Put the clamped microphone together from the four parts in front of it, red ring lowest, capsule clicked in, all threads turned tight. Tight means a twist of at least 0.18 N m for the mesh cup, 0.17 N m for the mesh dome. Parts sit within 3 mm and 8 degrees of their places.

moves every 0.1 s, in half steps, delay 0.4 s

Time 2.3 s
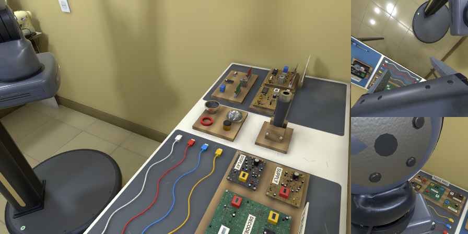C538 R410534354500600499465501594110e365459424

hold
B503498500
B509491500
B518483500
B528474500
B535468500
B541463501
B545459501
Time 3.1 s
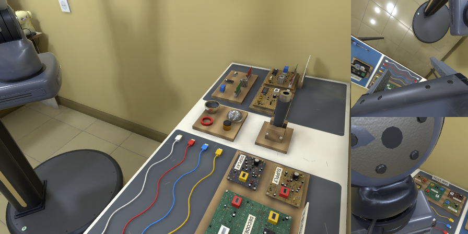C538 R413534353501600499465501594110e366459423

B547456500
B547456500
B545459500
B543461501
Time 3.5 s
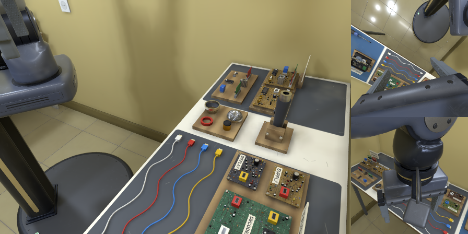C538 R433534345501600499464501593110e384459416

B537467500
B529473500
B520481500
B511489501
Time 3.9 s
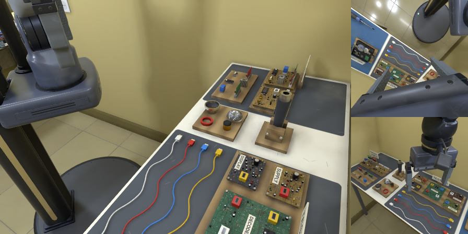C538 R459534335500600499464501593110e410459405

hold
hold
hold
R500500500
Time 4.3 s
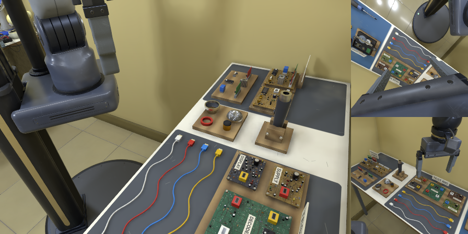C538 R473534329500600499464501593110e427459399

hold
hold
R507508513500494500460
R517518527500486500460
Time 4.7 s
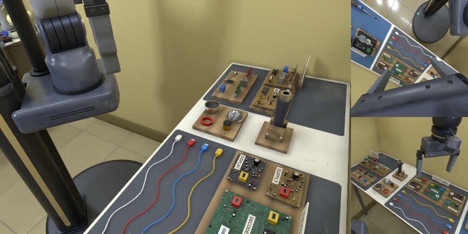C538 R473534329500600499464501593110e427459398

R530530544500482500460
R539540554500480500460
R545552565500478500500
R549558570500478500500
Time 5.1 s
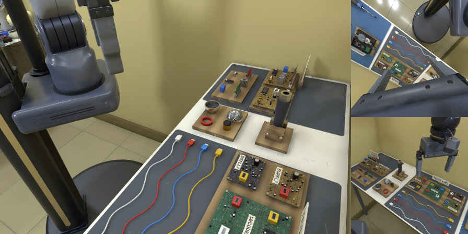C538 R475535331501600499461501592102e428459399

R550560574500476500500
R549560570500476500500
R546562569502476500500
R547566571502474500500
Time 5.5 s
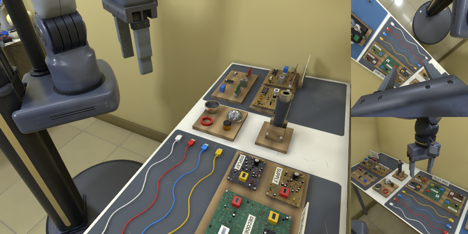C538 R483545343500600499448501585066e429459401

R546566567501474498500
R546568567500472498500
R545570565500472500500
R545572563502472500500
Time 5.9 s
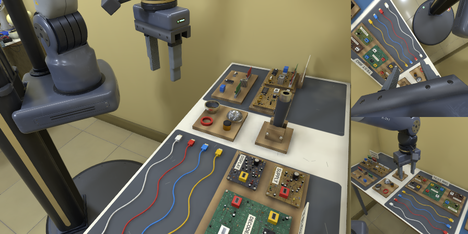C538 R494559358500600500433500574058e433459402

R542574560502472500500
R540578560500472500500
R539578556500474498500
R536582553501474498500
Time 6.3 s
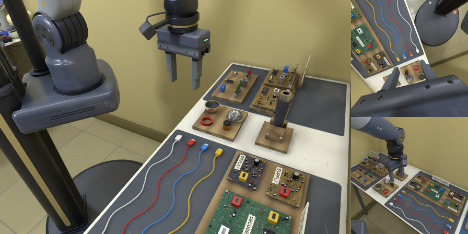C538 R504574373500600499419500559058e443462401

R533584549502474500500
R530586546500474500500
R526582537500476500500
R519574528502478500500
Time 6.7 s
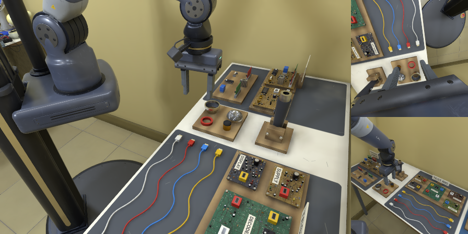C538 R513591385500600499409500541058e458468401

R513562519501478498500
R508548515500480498500
R504534509500482500500
R501522504500484500500
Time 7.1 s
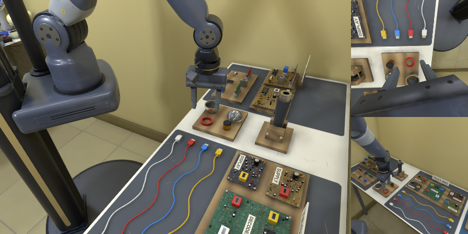C538 R519609394499600500403499523058e474478402

R500510500
hold
hold
hold
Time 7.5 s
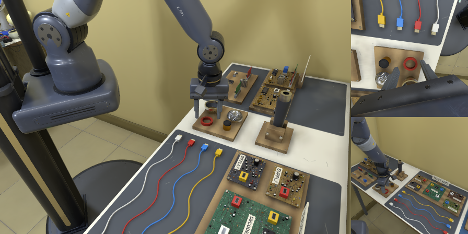C538 R521619397499600500401499510058e483485403

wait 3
R498498500
hold
R498498500
hold
hold
R498500500
R496504501500500498500
R496508501
R496508501
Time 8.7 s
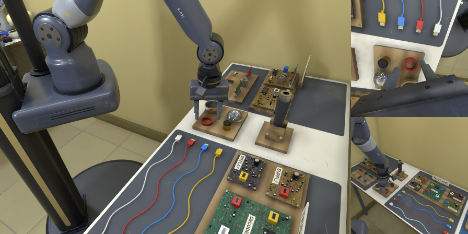C538 R521620397500600500400500507058e483486403

R496508501
R496508501
R498508499
R500508498
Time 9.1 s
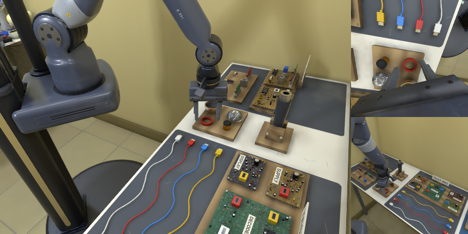C538 R521621398501600499400501507058e484487403

R500506500
hold
R498500500
hold
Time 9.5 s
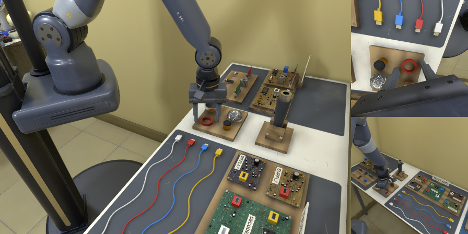C538 R520623397501600499400501507058e485488403

hold
R500498500502500500478
hold
hold
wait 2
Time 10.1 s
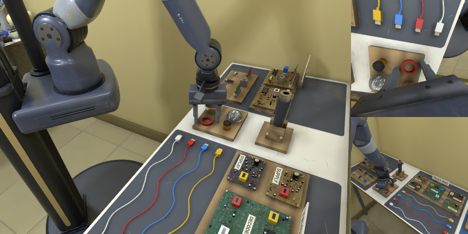C538 R520624398501600499400501507058e485489403

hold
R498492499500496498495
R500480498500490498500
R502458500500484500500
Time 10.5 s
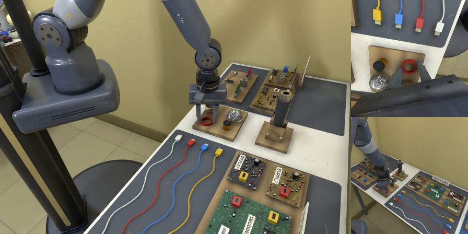C538 R520624398501600500400501507040e485488403

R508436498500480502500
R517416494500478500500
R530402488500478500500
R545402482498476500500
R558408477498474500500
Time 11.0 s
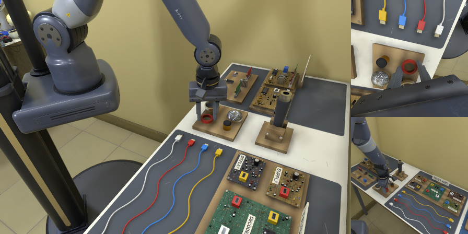C538 R520621397501600500400501502040e482485403

R572420474500474500500
R581432469500476500500
R588444465500476500500
R594456464500476500500
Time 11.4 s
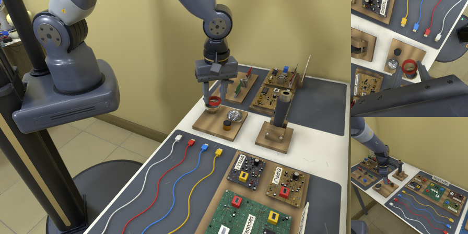C538 R525602396501600500401501485040e473477404

R593470466500478500500
R591482467500480498500
R579494470500482498500
R562504476500488498500
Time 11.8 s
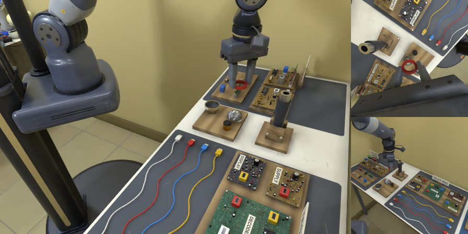C538 R544584389501600500407501464040e475479402

R543508483500492498500
R528508489
R515506494
hold
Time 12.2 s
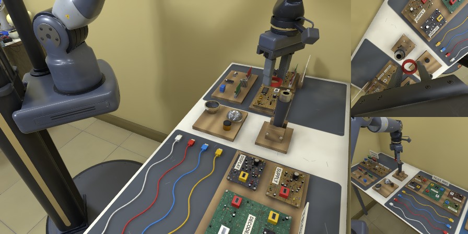C538 R563580382500600500413500450040e486490398

hold
hold
hold
hold
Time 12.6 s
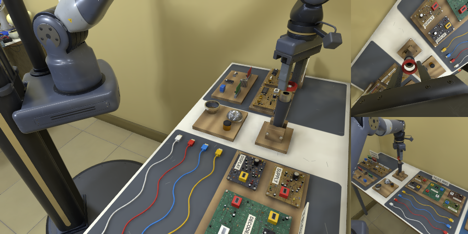C538 R570581379501600500415501447040e491498397

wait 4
R498500500
R497502503
R497506503
R497508503
R496510501
R496508501
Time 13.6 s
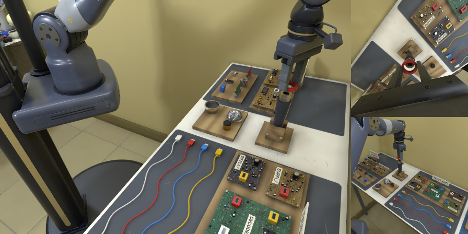C538 R570582379501600500415501447040e491498397

R498508500
R498510500
R498510500
R498510500
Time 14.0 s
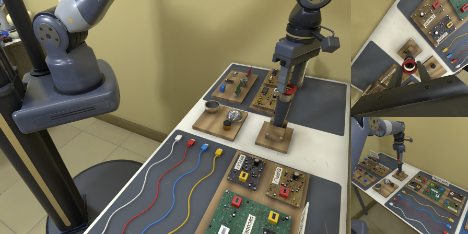C538 R570584380501600500415501447040e491498397

R498508500
R498510500
R498510500
R496508501
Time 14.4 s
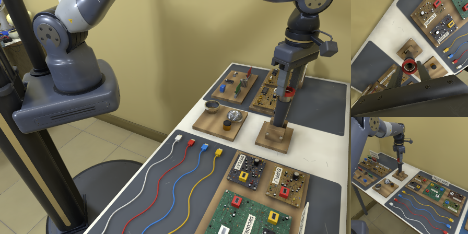C538 R570586380501600500415501447040e492499397

R496508499
R498508499
R498508500
R498504500
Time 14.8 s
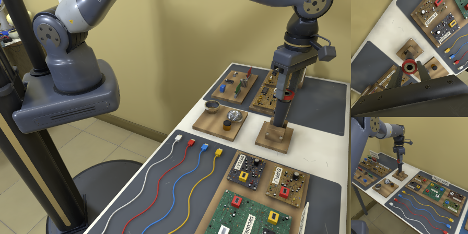C538 R570589380501600500415501447040e493500397

hold
hold
R498498500500500500512
hold
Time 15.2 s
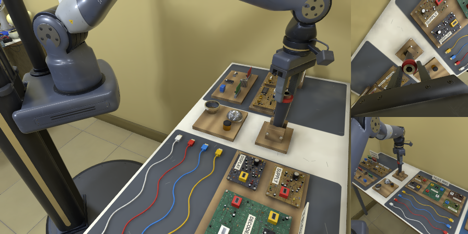C538 R570591380501600500415501447040e493500397

hold
hold
hold
R498488500500506500500
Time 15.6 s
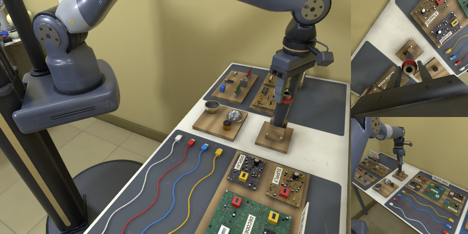C538 R570591380501600500415501447048e493501397

R496476501500512500500
R484464504500516500500
R467458508500518500500
R440480515500520500500
R421510520500522500500
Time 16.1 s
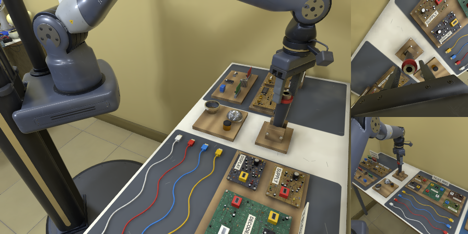C538 R570590380501600500414500449052e493500397

R413538522500524500500
R419554521500522500500
R424568519500522500500
R434572517500524500500
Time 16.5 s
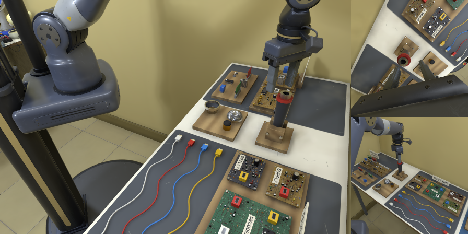C538 R563584382501600499408501460052e487492398

R446572514500524500500
R457568511500522500500
R471558507500520500500
R481546505500518500500
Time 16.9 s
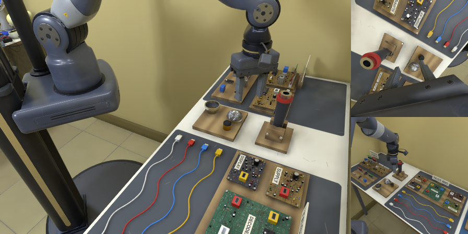C538 R546595386501600499403501477052e481484400

R486534503500518500500
R492520502500514500500
R498510500500508500500
hold
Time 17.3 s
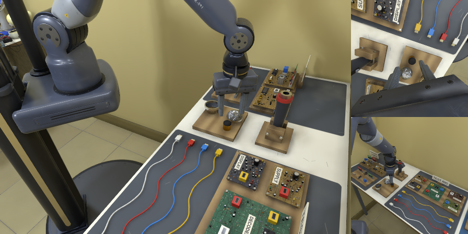C538 R537610388501600499400501493052e483487400

hold
hold
hold
R498500500500502500490
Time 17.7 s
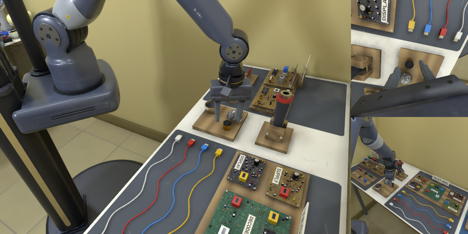C538 R535616389501600499400501504052e485490399

R498504500
R498508500
R500510498
R500510498
R498510500
R498510500
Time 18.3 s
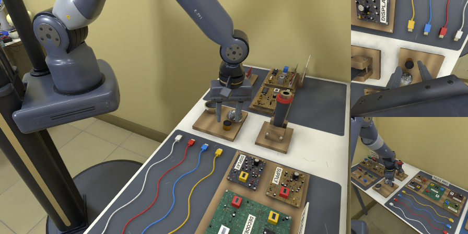C538 R535616389501600499400501505042e486490399

R498510500
R500510500
R498510500
R498510500
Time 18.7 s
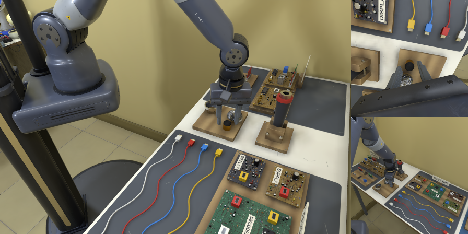C538 R535619389501600499400501505042e487491399

R498508500
R500506500
hold
R498502499
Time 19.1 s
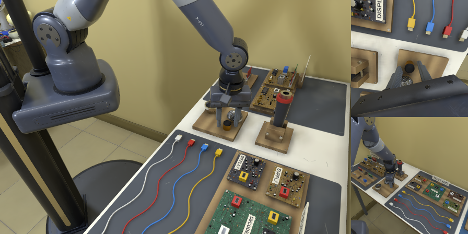C538 R535621389501600499400501505042e488493399

R498500499
hold
R498498500502500500460
R498498500502500500460
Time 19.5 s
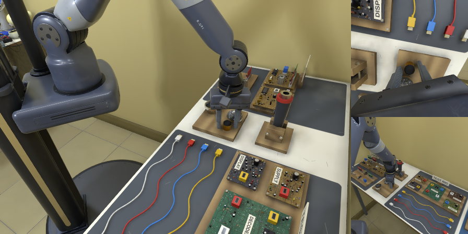C538 R535623389501600499400501505042e489494399

R498498500500500500461
hold
hold
hold
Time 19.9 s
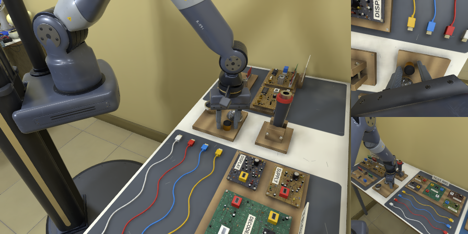C538 R535623389501600500400501505038e489494398

R500494500500496500500
R500480500500490500500
R502460500500486500500
R504436499500484500500
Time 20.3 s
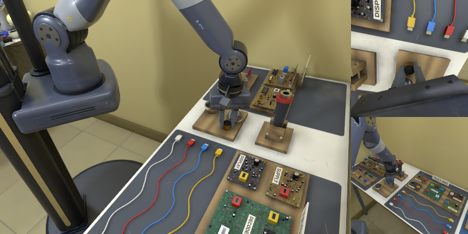C538 R535623389501600500400501505024e489494398

R509414496500480500500
R517398494500478500500
R527396493500478500500
R541396490500478500500
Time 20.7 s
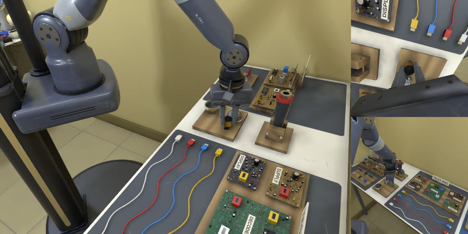C538 R536617389501600500400501497024e487492399

R552408485500478500500
R567418481500476500500
R579434478500476500500
R585456478500478500500
